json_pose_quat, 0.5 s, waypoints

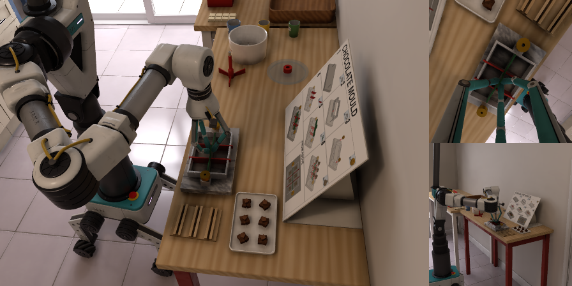R 502 -144 53, 3 0 -100, -99 -11 -3, 0, tips 0 -8 199, 5 4 199, -4 4 199. Base. Camera 765 -806 847, -24 64 -74, 96 26 -8
{"arm": {"position": [0.502, -0.144, 0.053], "rotation": [0.009, -0.746, 0.666, -0.012], "gripper": 0.000, "thumb": [0.000, -0.008, 0.199], "index": [0.005, 0.004, 0.199], "middle": [-0.004, 0.004, 0.199]}, "base": [0.000, 0.000, 0.000]}

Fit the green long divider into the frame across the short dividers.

{"arm": {"position": [0.501, -0.144, 0.053], "rotation": [0.008, -0.746, 0.666, -0.011], "thumb": [0.000, -0.006, 0.198], "index": [0.002, 0.002, 0.198], "middle": [-0.002, 0.002, 0.198]}}
